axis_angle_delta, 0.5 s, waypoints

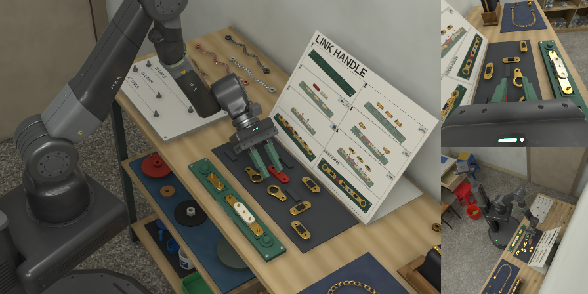R 457 -342 903, -19 -79 -58, -97 24 0, 31. Base. Camera -397 -936 1972, 54 48 -69, 67 -74 0

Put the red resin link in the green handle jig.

position: 3.7 0.5 -1.0; rotation: 0.65 -0.14 0.74 0.9
base: 0.0 0.0 0.0
